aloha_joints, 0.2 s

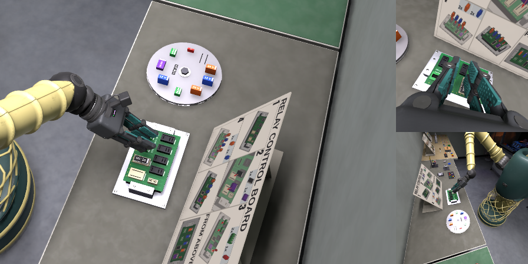R joints 141 35 33 130 50 55 114, 725 -192 104, 75 -10 -66, -13 -99 0, 20. Torso joints 531. Camera 765 -838 1296, 6 49 -87, 100 2 8
[2.455, 0.617, 0.578, 2.277, 0.873, 0.962, 1.989, 0.18, 0.531]

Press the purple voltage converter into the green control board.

[2.455, 0.614, 0.593, 2.266, 0.856, 0.864, 1.902, 0.18, 0.531]
